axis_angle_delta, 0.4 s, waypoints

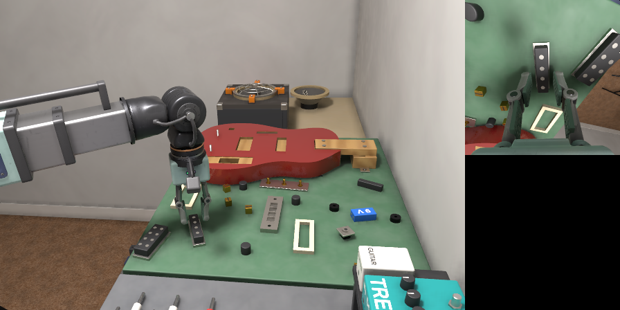R 360 -496 53, 0 0 -100, -37 93 0, 31. Base. Camera -322 -708 526, 88 16 -44, 16 -99 -5

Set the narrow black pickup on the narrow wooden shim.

position: 0.2 0.1 -2.6; rotation: -0.54 0.84 0.06 0.5
